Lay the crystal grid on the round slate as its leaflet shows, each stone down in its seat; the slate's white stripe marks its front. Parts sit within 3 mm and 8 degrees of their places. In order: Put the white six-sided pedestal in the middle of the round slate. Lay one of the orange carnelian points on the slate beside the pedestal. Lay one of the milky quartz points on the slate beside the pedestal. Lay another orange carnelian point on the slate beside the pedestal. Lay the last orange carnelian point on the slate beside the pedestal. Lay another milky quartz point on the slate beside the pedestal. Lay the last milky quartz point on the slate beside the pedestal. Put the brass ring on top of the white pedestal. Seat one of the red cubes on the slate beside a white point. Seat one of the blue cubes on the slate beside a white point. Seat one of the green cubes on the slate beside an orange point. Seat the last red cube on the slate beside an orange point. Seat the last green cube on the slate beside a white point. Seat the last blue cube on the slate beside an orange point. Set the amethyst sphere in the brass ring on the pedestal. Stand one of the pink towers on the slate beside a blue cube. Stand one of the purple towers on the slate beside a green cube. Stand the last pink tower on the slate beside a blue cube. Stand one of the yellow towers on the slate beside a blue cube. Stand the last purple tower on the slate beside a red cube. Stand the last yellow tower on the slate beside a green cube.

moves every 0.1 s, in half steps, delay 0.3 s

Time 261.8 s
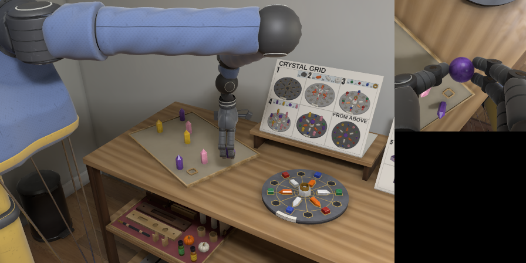C529 R517711588500600501474500403036t500470677i515529678m485529678e536575496

R595490456500536497500e492496454
R595490456500534497500e493496465
R594496457500534497500e495498474
R593504454498532499500
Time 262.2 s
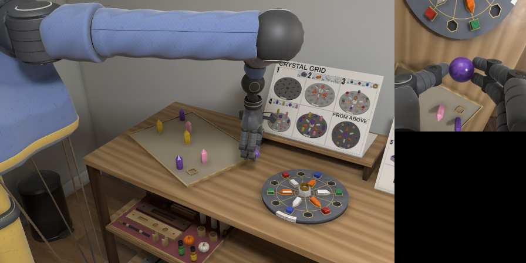C529 R538709578500600500450500414036t500470677i515529678m485529678e534575483

R593514454501530498500
R588526455501526498500
R578536458500520497500
R567540470500512497500
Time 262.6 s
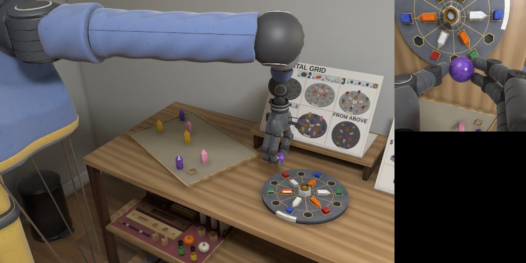C529 R556709570500600500432500427036t500470677i515529678m485529678e533574476

R547544477500506497500e505522521
R529540484e505516521
R512528491
R504514498
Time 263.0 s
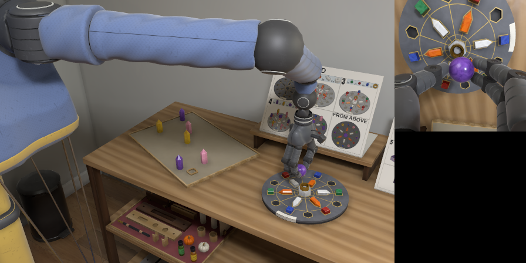C529 R575719561500600500422500438036t500470677i515529678m485529678e533578476

R498506499
hold
hold
hold
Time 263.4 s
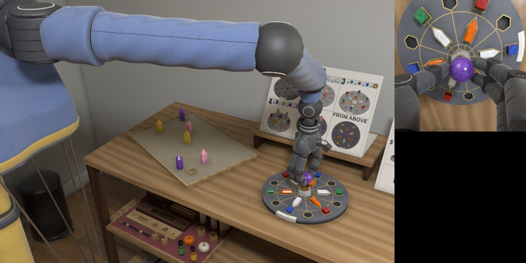C529 R578725559500600500421500438036t500470677i515529678m485529678e533580478

R496498502
R495500504500502500500
R498504503
R499504502
R497504500
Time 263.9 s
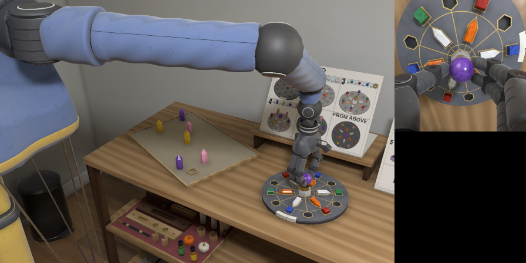C529 R578725559501600500421500438036t500470677i515529678m485529678e533580478

hold
R496500499
hold
R497498500
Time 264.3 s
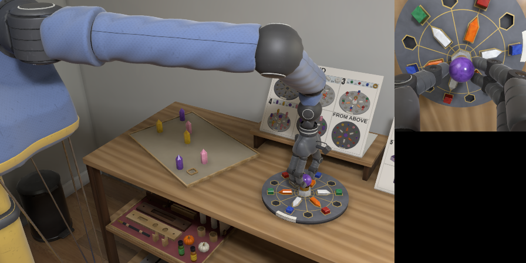C529 R578727560500600500421500439036t500470677i515529678m485529678e533581479

hold
hold
R497498500t500507498i500495499m500493498
Rt500502500i500498500m500498500
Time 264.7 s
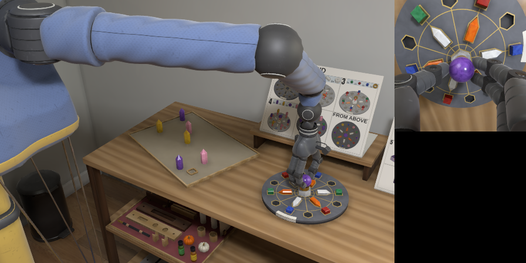C529 R578727560500600500421500439036t500471677i515529678m485529678e533582479

Rt500499500i500501500m500501500
Rt500498500i500502500m500502500
Rt500497500i500503500m500503500
Rt500496500i500504500m500504500
Rt500493500i500507500m500506500
